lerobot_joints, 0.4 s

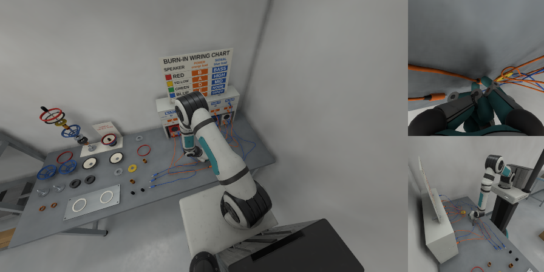R joints -14 59 114 112 -41 -11, 462 -55 4, 1 -63 -78, 1 -78 63, 34, tips 0 38 61, -16 11 74, 11 14 145, -12 15 145, 12 1 76. Torso joints 780. Base. Camera 13 163 918, 57 -20 -80, -33 -94 0
{"j1.pos": -14.3, "j2.pos": 58.8, "j3.pos": 114.1, "j4.pos": 111.5, "j5.pos": -40.9, "j6.pos": -10.6, "grip.pos": 22, "thumb_x.pos": 0.0, "thumb_y.pos": 38.2, "thumb_z.pos": 61.5, "index_x.pos": -16.4, "index_y.pos": 11.3, "index_z.pos": 74.2, "middle_x.pos": 11.4, "middle_y.pos": 14.4, "middle_z.pos": 144.8, "ring_x.pos": -12.1, "ring_y.pos": 14.7, "ring_z.pos": 145.1, "little_x.pos": 11.7, "little_y.pos": 0.9, "little_z.pos": 75.6, "t1.pos": 780.0, "forward.pos": 0.0, "left.pos": 0.0, "turn_left.pos": 0.0}

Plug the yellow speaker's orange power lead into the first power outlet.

{"j1.pos": -14.4, "j2.pos": 58.9, "j3.pos": 113.9, "j4.pos": 111.7, "j5.pos": -40.9, "j6.pos": -10.7, "grip.pos": 9, "thumb_x.pos": 0.0, "thumb_y.pos": 35.4, "thumb_z.pos": 85.7, "index_x.pos": 5.9, "index_y.pos": -2.1, "index_z.pos": 23.6, "middle_x.pos": 0.5, "middle_y.pos": 1.6, "middle_z.pos": 135.7, "ring_x.pos": 3.3, "ring_y.pos": 1.9, "ring_z.pos": 134.0, "little_x.pos": -4.7, "little_y.pos": 4.8, "little_z.pos": 19.5, "t1.pos": 779.9, "forward.pos": -0.1, "left.pos": 0.0, "turn_left.pos": 0.0}
